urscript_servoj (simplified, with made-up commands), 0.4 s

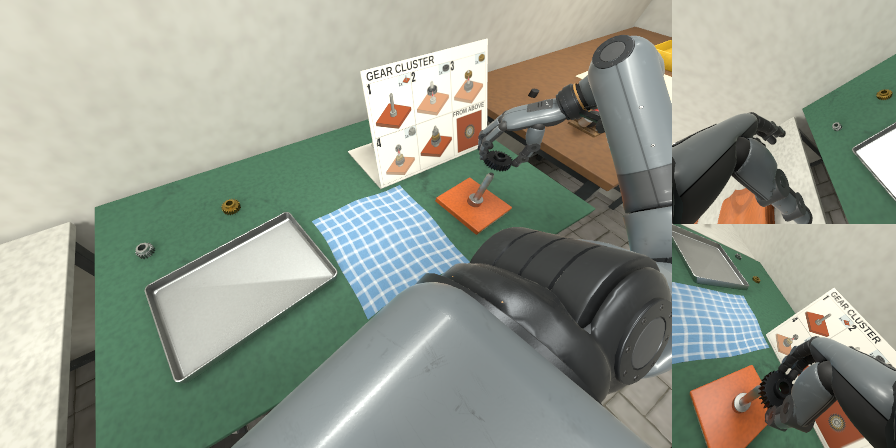R joints -39 52 66 101 97 -94 -50, 237 -654 978, 0 0 -100, 92 39 1, 52, tips 17 12 124, 27 80 125, 6 80 125, -15 73 121. L joints 105 108 -82 125 -87 69 -137, 460 231 1134, 0 0 -100, -100 0 0, 96, tips 17 13 122, 29 -106 123, 6 -107 125, -18 -107 121. Torso joints 631. Base. Camera 107 -49 1377, 46 -38 -80, -65 -76 0
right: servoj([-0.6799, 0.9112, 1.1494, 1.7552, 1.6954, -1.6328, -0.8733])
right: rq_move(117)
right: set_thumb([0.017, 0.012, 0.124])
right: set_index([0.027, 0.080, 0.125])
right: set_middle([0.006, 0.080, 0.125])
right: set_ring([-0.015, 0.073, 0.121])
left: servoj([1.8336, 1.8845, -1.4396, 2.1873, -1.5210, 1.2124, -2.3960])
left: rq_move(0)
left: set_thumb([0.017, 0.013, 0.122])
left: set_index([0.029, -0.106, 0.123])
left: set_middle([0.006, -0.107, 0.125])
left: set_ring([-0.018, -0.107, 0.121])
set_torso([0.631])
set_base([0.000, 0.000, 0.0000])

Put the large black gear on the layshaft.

right: servoj([-0.6997, 0.8416, 1.1333, 1.8338, 1.6773, -1.6092, -0.8673])
right: rq_move(156)
right: set_thumb([0.019, 0.028, 0.122])
right: set_index([0.026, 0.070, 0.124])
right: set_middle([0.006, 0.074, 0.124])
left: servoj([1.8333, 1.8856, -1.4398, 2.1877, -1.5210, 1.2116, -2.3966])
set_base([0.000, 0.000, -0.0002])
